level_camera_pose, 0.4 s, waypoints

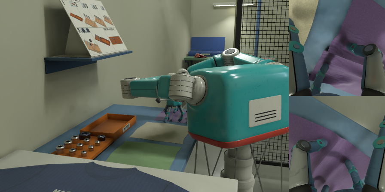R 223 475 1736, 0 100 0, 81 0 -58, 54, tips 0 -34 123, 96 0 109, 0 34 123, -93 0 111. L 156 475 1560, 1 100 0, -82 0 58, 54, tips 0 34 123, 93 0 112, 0 -34 123, -96 0 109. Base. Camera 488, 0 22 98, 100 1 0
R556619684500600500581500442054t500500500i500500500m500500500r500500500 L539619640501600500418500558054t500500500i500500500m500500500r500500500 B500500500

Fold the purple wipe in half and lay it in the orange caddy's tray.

R556619684500600500581500442025t500513497i490500507m500484496r506500505 L539619640501600500417501557025t500488497i494500504m500515497r508500506 B501500500
